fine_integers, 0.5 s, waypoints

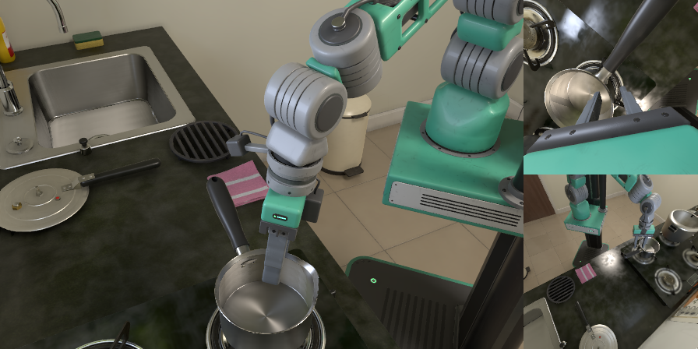R 302 491 190, 8 13 -99, 12 -99 -13, 42. Camera 162 921 736, 27 -72 -64, -94 -35 0
30166,49058,18962,-30033,-1701,-1259,4178

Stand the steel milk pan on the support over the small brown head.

29147,47040,24562,-30033,-1701,-1257,4178
